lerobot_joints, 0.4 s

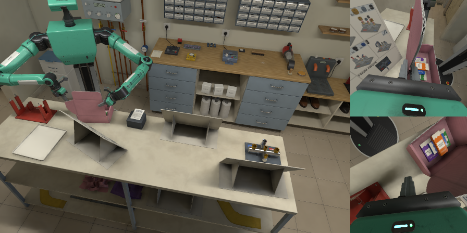R joints 67 46 -81 124 -105 78 -61, 452 -117 154, 2 26 -97, 68 71 20, 0. L joints 63 44 -71 86 125 -70 -82, 595 128 187, -23 -79 -57, -95 31 -5, 7. Torso joints 747. Base. Camera 1946 270 1308, -68 22 -70, 27 96 4
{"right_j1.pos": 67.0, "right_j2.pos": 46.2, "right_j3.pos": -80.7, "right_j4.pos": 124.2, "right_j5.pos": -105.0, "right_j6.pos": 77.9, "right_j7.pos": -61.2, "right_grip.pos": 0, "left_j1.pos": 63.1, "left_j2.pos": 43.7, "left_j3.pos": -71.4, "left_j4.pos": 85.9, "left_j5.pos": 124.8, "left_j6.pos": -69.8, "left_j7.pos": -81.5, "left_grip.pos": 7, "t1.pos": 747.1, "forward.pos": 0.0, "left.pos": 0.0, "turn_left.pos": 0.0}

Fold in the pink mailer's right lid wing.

{"right_j1.pos": 56.6, "right_j2.pos": 57.3, "right_j3.pos": -70.7, "right_j4.pos": 122.6, "right_j5.pos": -95.5, "right_j6.pos": 56.8, "right_j7.pos": -47.3, "right_grip.pos": 1, "left_j1.pos": 63.1, "left_j2.pos": 43.6, "left_j3.pos": -71.9, "left_j4.pos": 85.9, "left_j5.pos": 124.1, "left_j6.pos": -69.5, "left_j7.pos": -81.0, "left_grip.pos": 0, "t1.pos": 746.7, "forward.pos": 0.0, "left.pos": -0.1, "turn_left.pos": 0.0}
